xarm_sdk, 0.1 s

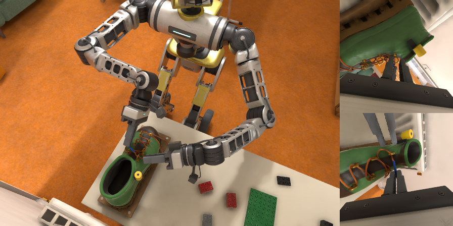R 567 18 172, 76 5 -64, 64 1 77, 5. L 583 102 156, 39 -86 -32, 65 1 76, 16. Base. Camera 793 255 862, -48 -20 -85, -43 90 3
right.set_servo_cartesian([566.7, 17.6, 172.3, 130.0, -1.3, 92.4])
right.set_gripper_position(37)
left.set_servo_cartesian([583.3, 101.6, 156.2, 112.9, 34.2, 37.8])
left.set_gripper_position(120)
base.move(0.0, 0.0, 0.0)

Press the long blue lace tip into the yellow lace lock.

right.set_servo_cartesian([563.5, 15.9, 182.1, 130.9, -5.2, 96.8])
right.set_gripper_position(0)
left.set_servo_cartesian([575.7, 92.3, 171.4, 117.5, 32.2, 44.7])
